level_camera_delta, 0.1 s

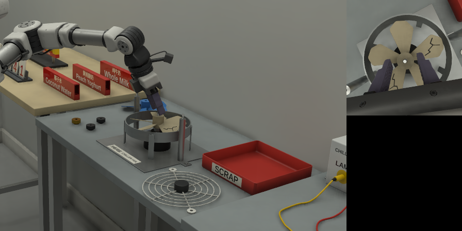R -19 538 1622, 38 91 15, 38 0 -93, 46. Camera 667, 2 33 94, 100 -5 0

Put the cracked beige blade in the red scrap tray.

R502518500500500500500
